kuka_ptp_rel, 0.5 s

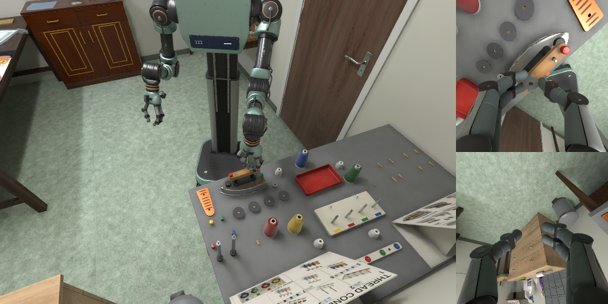R joints -15 8 138 0 -100 -64, 390 -279 188, 39 -11 -91, 36 93 5, 32, tips 0 -25 145, 12 24 147, -12 24 147. L joints 36 -4 73 -3 -109 70, 594 207 170, 0 0 -100, -36 -93 0, 15, tips 0 17 144, 12 -15 146, -12 -16 147. Torso joints 824. Base. Camera 1185 195 942, -64 -8 -76, -12 99 0

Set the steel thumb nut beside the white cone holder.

R: PTP_REL {A1 0.03, A2 0.25, A3 -0.08, A4 0.23, A5 0.04, A6 0.20}
R: GRIP(32.3)
L: PTP_REL {A1 -5.32, A2 13.98, A3 1.10, A4 12.15, A5 3.59, A6 -13.89}
L: GRIP(0.8)
